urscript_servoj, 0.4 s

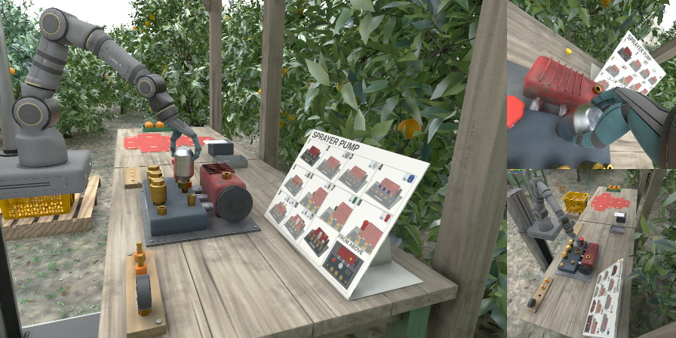R joints 10 15 -20 112 12 24 -8, 465 -200 178, -9 7 -99, 87 -49 -12, 49, tips 13 8 104, 21 70 105, 5 70 105. Torso joints 587. Base. Camera 310 -1190 412, 35 90 -27, 94 -35 3
servoj([0.1700, 0.2641, -0.3505, 1.9552, 0.2169, 0.4139, -0.1455])
rq_move(99)
set_thumb([0.013, 0.008, 0.104])
set_index([0.021, 0.070, 0.105])
set_middle([0.005, 0.070, 0.105])
set_torso([0.587])
set_base([0.000, 0.000, 0.0000])

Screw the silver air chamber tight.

servoj([-0.4425, 0.5220, -0.9033, 1.8032, -0.1104, 0.7493, 1.2040])
rq_move(146)
set_thumb([0.018, 0.043, 0.095])
set_index([0.018, 0.051, 0.103])
set_middle([0.005, 0.052, 0.100])
set_torso([0.588])
set_base([0.000, 0.000, -0.0001])
